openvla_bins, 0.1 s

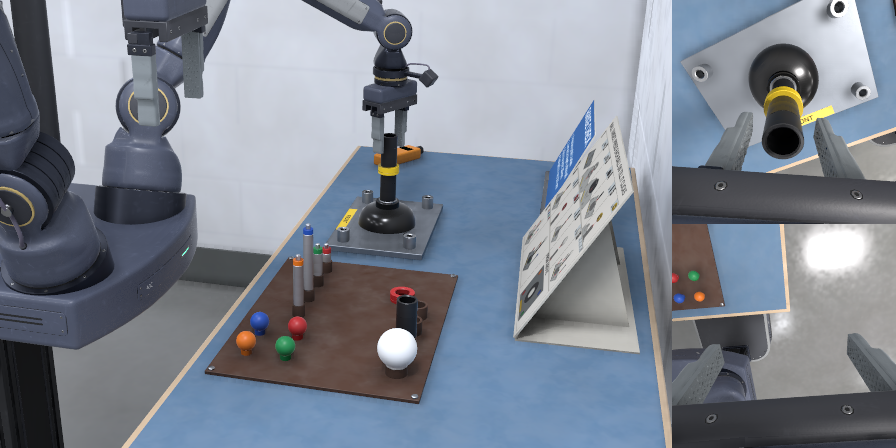R -176 -134 1011, -1 93 37, -24 36 -90, 110. L 104 -158 1843, -1 93 37, -68 27 -68, 54. Base. Camera 1482, 1 -93 -37

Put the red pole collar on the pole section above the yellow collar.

128 128 128 128 128 128 255 128 123 126 128 128 128 125 128 128 128
